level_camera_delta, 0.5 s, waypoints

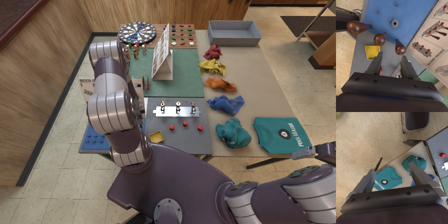R 553 558 97, 0 100 0, -91 0 42, 94. L -174 750 383, 1 100 1, -27 -1 96, 50. Base. Head 25 60. Camera 918, 0 87 50, 100 0 0

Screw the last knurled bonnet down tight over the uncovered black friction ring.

R499500499500500500500 L402537441499429501500 B500500500
